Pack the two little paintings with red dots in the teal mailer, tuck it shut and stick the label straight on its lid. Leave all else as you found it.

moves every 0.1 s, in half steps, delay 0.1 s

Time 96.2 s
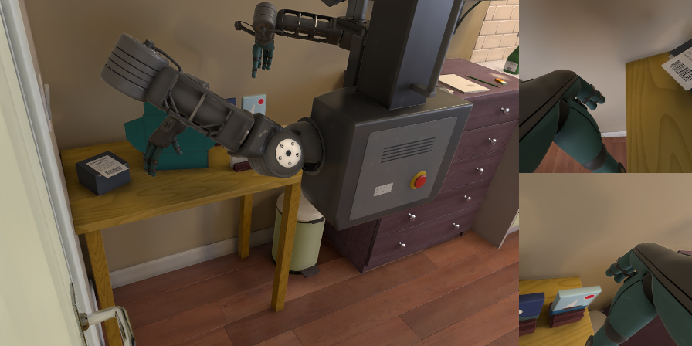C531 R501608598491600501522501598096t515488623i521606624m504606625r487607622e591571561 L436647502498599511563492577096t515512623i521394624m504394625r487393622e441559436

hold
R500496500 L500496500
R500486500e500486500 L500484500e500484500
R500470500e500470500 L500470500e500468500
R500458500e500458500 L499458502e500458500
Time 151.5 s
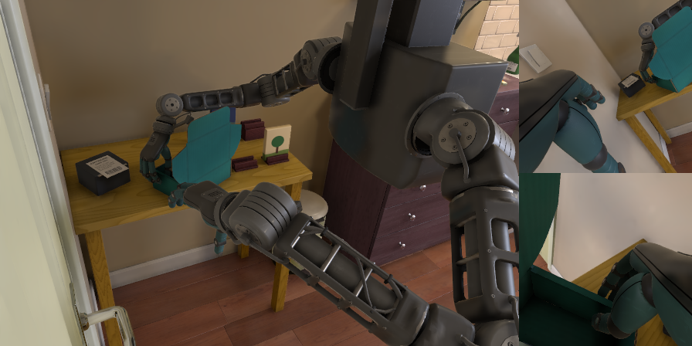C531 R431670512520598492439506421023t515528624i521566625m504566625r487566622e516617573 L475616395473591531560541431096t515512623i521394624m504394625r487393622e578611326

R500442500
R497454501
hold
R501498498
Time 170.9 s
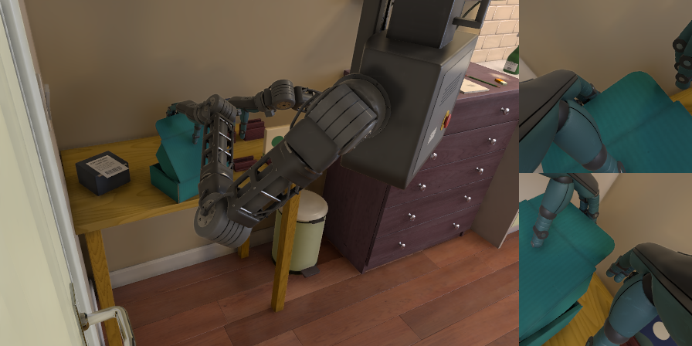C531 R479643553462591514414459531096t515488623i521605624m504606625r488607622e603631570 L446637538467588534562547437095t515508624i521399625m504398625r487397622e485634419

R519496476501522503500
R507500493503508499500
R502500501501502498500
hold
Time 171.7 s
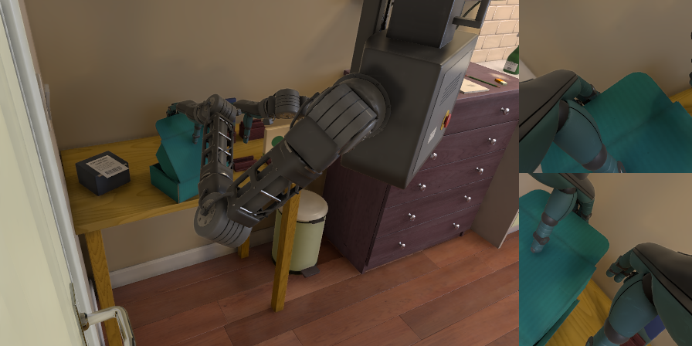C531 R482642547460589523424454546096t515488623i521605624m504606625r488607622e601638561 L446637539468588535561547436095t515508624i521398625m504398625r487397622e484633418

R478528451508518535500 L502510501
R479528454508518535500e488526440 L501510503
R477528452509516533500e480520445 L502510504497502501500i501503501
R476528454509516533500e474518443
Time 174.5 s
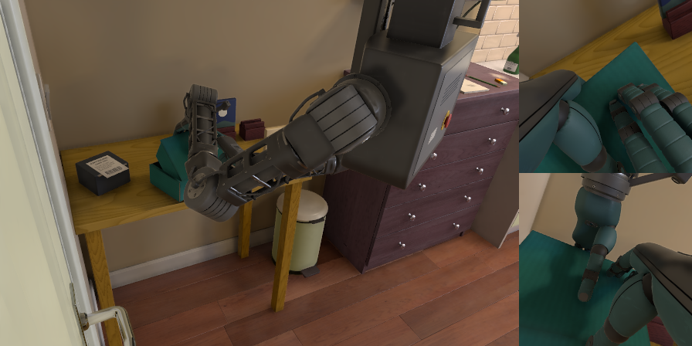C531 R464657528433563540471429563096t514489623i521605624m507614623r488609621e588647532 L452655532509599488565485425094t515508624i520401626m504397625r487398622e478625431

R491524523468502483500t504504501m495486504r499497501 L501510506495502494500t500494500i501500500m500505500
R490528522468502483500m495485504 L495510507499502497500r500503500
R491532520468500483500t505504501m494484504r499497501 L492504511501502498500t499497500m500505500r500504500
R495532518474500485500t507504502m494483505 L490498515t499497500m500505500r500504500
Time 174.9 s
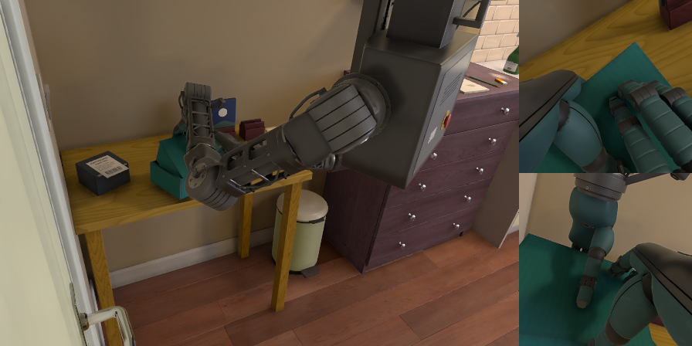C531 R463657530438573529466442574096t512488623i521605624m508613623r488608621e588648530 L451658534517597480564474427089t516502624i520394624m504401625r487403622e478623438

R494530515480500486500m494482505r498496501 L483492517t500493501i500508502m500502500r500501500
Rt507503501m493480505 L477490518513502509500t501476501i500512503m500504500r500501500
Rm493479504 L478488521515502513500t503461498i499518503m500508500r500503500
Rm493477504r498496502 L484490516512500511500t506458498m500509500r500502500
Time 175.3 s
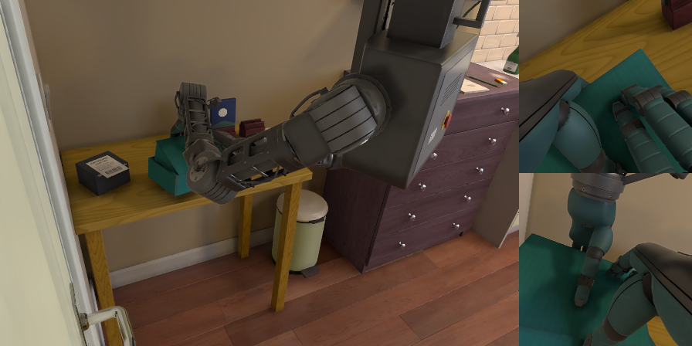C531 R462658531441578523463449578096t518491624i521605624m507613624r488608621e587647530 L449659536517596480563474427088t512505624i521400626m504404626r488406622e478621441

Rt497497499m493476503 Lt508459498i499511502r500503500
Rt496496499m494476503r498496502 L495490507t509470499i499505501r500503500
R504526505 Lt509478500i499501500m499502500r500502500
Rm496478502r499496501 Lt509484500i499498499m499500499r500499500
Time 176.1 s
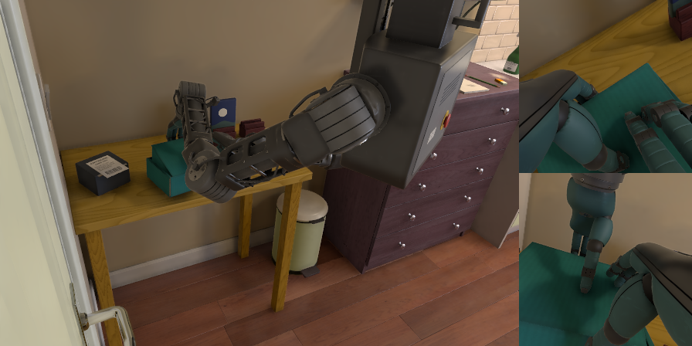C531 R462660532443579521462451579096t515488623i521605624m501599626r486604623e587647530 L446658539513598485564480426071t520490625i520402626m503404626r487405622e477621441

Rm499491501 Lt497495499i500507500m501506499r500501500
Rm499492501 Lt499498499i500504500
R504516501m499494501 Lt499500500i500503500
Rm499495501 Lt499502500i500502500
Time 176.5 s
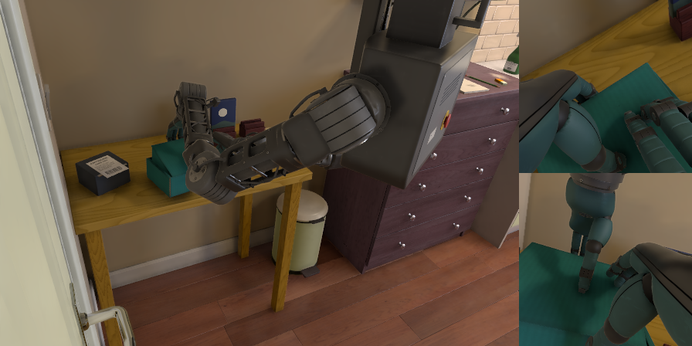C531 R462660532443579521462452579096t515488623i521605624m502600627r487606622e587647530 L446658539513598485564480426066t517488625i521406626m504406626r487406622e478621441

Rm500496500 Lt500503500i500501500m500503500
R500514500m500497500 L502500497t500503500i500501500m500502500
R495510497m500498500 L501500496t499504500i501500500
R493506493497508498500m500498501 L499502494t499509500i500501500m500501500
R493504493500516500500m500499501e475494480 L496504495i500502500
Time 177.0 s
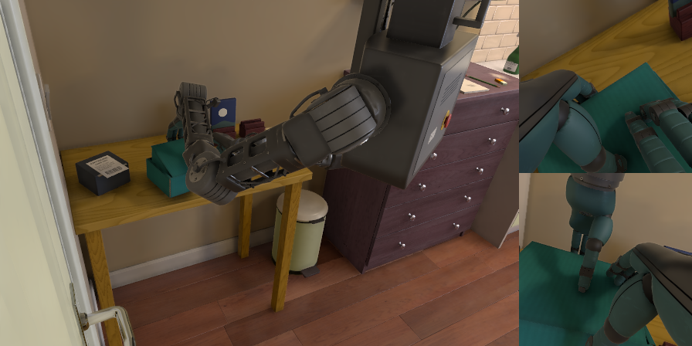C531 R462660531443580521462453580096t515488623i521605624m502601626r487606622e586647530 L446658539513598485564480426071t516491625i521405625m504406626r487406622e477621440

R493506493501524503500m500500501e465490480 L497502498503502502500t499515499i500495500m501492499r500493500
R498508496502532504500e457486485 L502496504505502503500i500494500m501490499r500491500
R502506497508524503500m500501500e463486501 L507492500507502507500m501491499
R499496497515508503500m501503499e477488523 L509486494512504511500i500497500m500497500
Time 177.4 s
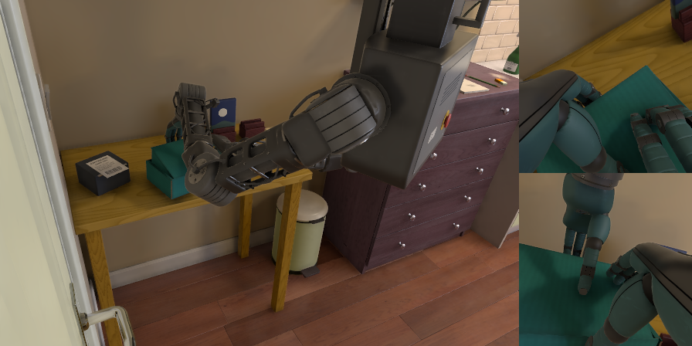C531 R461661530446578531477451584096t515488623i521605624m503602627r487606622e579645526 L445658539511599488564483425092t515506624i521400625m504399625r487400622e477622439

R498494499521498505500m501504499 L509484487515504513500m500501500
R499494497523496506500 L509482484519504515500
R502494494523496506500 L509482484520506516500i500501500
R502494494523496506500 L507480486522506518500
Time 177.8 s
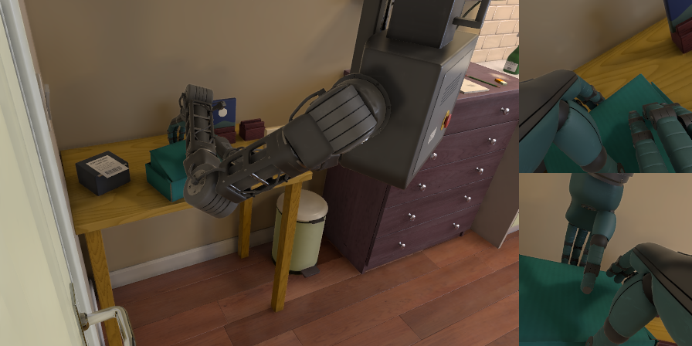C531 R461660530444571543481439577096t515487623i521605624m504605626r487606622e576644529 L447654537501600499563498422096t515509624i521397625m504397625r487397622e478625431

R502492494523496506500 L504474491525504517500
R502494494524496507500e494494513 L502468494525504517500
R502496494523496506500 L498462499525504517500
R502496494518496505500t500502501 L493454503523504516500
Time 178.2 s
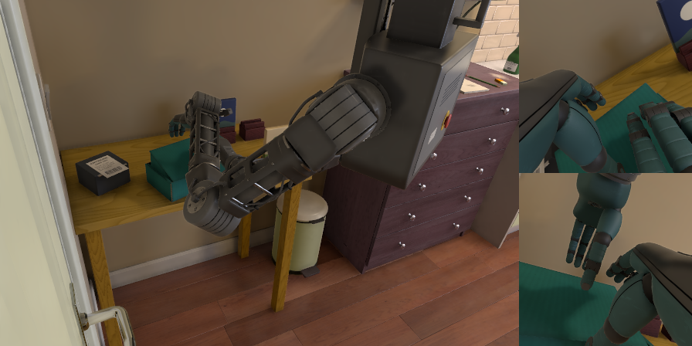C531 R461658529440560553483426564096t515487623i521605624m504606626r487606622e576643531 L447648536488598516558520421096t515509624i521398625m504397625r487397622e479628421

R502496494514496505500 L490460508521504515500
R502498497510496502500 L486470513520504514500
R503498499509496501500t500502501 L488478514516504511500
R502498501506496502500t500502501 L490484510513502509500
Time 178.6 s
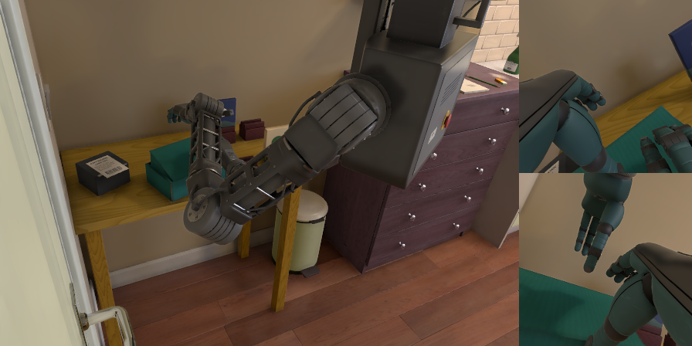C531 R461657528437552558483418555096t515487623i521605624m504606626r487606622e576643533 L445639538478592532552539424096t515509624i521398625m504397625r487397622e480629416

R500500500 L495492504508500506500
L499496502
L500498500502500501500
hold
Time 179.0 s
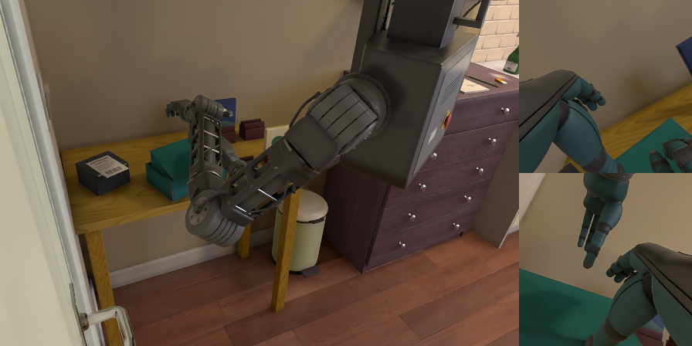C531 R462657528435550558483417553096t515488623i521605624m504606626r487606622e576643534 L444637539474589538550546427096t515509624i521398625m504397625r487397622e481630415

L499502502
L485510511497500498500
L465522527495498497500e486486531
Rt499500500 L454528534493496495500
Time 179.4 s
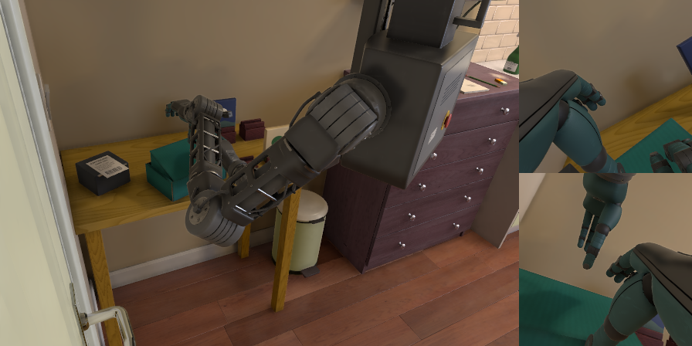C531 R462657527435550558483417553096t515488623i521605624m504606626r487606622e576643534 L442638540474589538550546427096t515509624i521398625m504397625r487397622e480630416

Rt500499500 L453530533493496495500
L465530527495498497500
L479528517
L490526510
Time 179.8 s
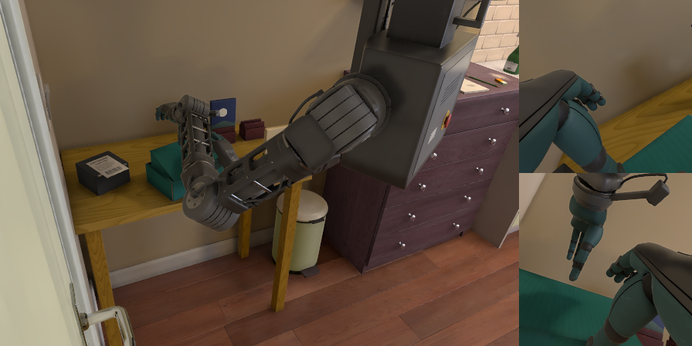C531 R462657528435550558483417553096t515487623i521605624m504606626r487606622e576643534 L433644547476591533553541426096t515509624i521398625m504397625r487397622e478627425

L494524505
L497516505
hold
hold
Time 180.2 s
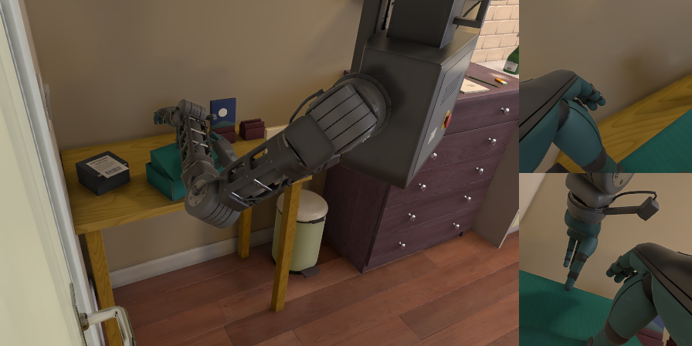C531 R461657528435550558483417553096t515487623i521605624m504606626r487606622e576643534 L432648549477591533553541426096t515510623i521398625m504397625r487397622e479627427

Lt501498501
hold
Lt501498501
Lt501498500
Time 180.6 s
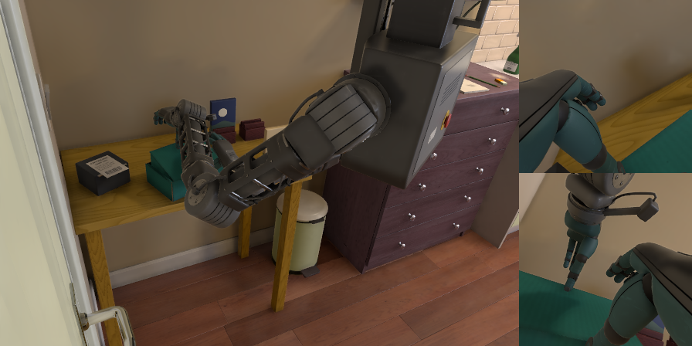C531 R461657528435550558483417553096t515487623i521605624m504606626r487606622e576643534 L432648549477592533553540426096t515509624i521398625m504397625r487397622e479627427

hold
Lt501497500
hold
hold
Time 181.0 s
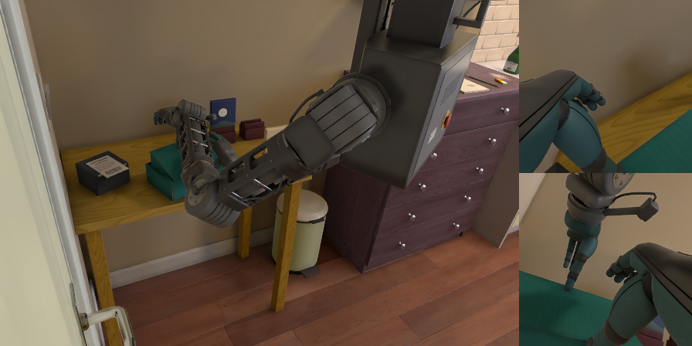C531 R462657528435550558483417553096t515487623i521605624m504606626r487606622e576643534 L432648549477592533553540426096t514510623i521398625m504397625r487397622e479627427

Lt502496501
hold
Lt502495501
hold
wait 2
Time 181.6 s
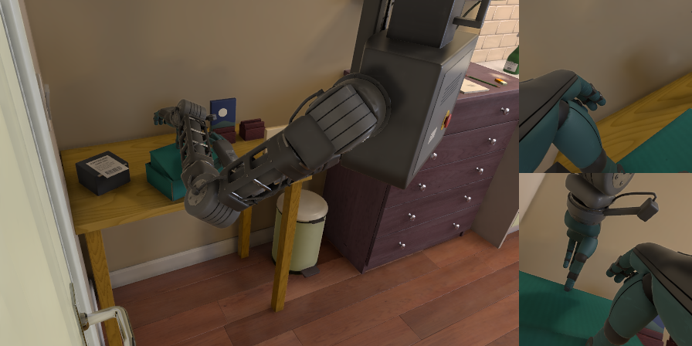C531 R461657528435550558483417553096t515487623i521605624m504606626r487606622e576643534 L432649548477592533553540425096t515508623i521398625m504397625r487397622e479627427

L500506500
hold
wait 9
Lt502497500
hold
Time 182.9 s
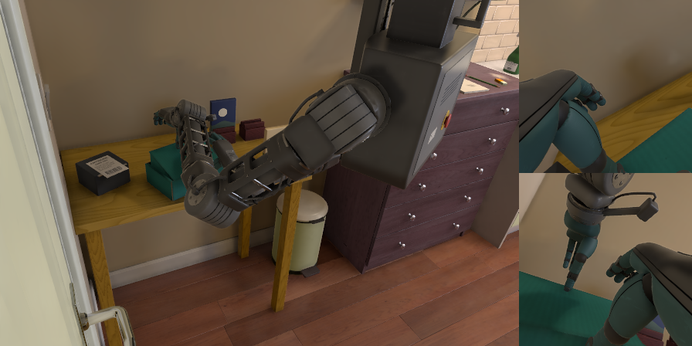C531 R461657528435550558483417553096t515487623i521605624m504606626r487606622e576643534 L432649548477592533553540425095t515507624i521398625m504397625r487397622e479627427

hold
Lt503498501
hold
hold
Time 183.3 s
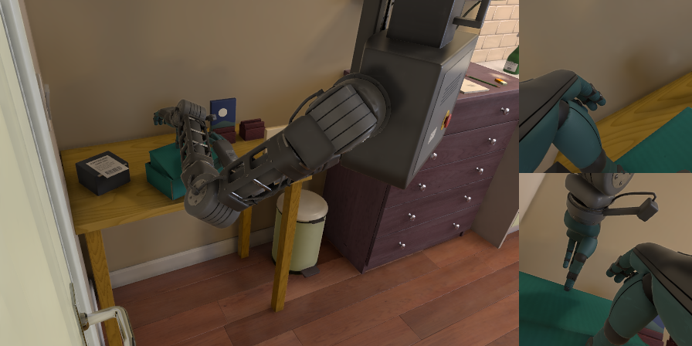C531 R461657528435550558483417553096t515487623i521605624m504606626r487606622e576643534 L431649548477592533553540425094t515507623i521398625m504397625r487397622e479627427

hold
Lt502496501
hold
hold
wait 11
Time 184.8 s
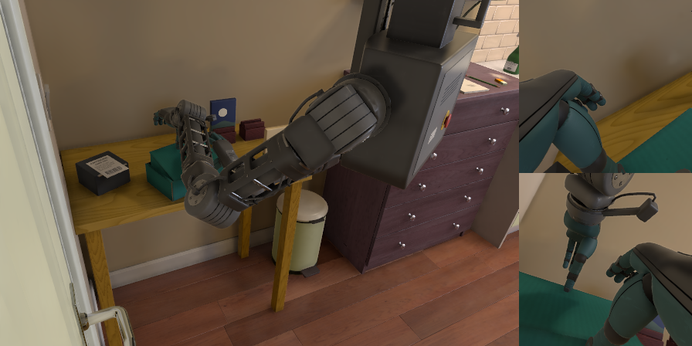C531 R461657528435550558483417553096t515487623i521605624m504606626r487606622e576643534 L431649548477592533553540425096t515508623i521398625m504397625r487397622e479627427

hold
hold
Lt501496500
hold
Lt501497501
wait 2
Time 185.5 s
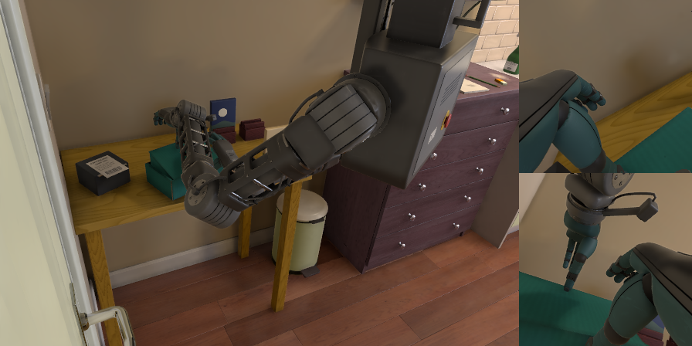C531 R461657528435550558483417553096t515487623i521605624m504606626r487606622e576643534 L431649548477592533553540425094t515507623i521398625m504397625r487397622e479627427

Lt502496501
hold
hold
hold
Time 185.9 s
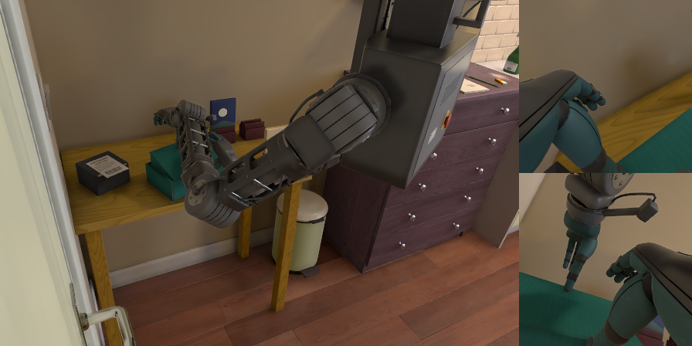C531 R461657528435550558483417553096t515487623i521605624m504606626r487606622e576643534 L432649548477592533553540425096t515508623i521398625m504397625r487397622e479627427

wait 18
Lt501497500
hold
hold
Lt501497501
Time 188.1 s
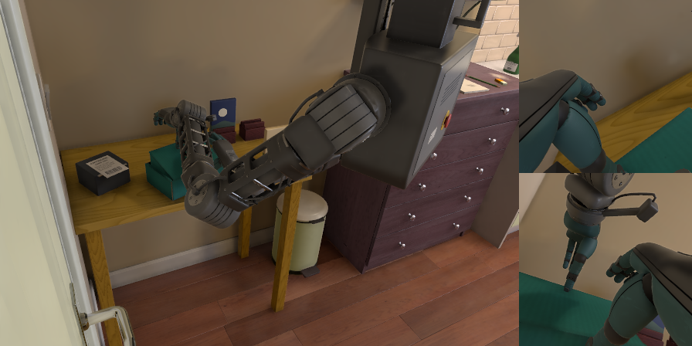C531 R461657528435550558483417553096t515487623i521605624m504606626r487606622e576643534 L432649548477592533553540425094t515506623i521398625m504397625r487397622e479627427

Lt502498500
Lt502498501
Lt502497501
hold
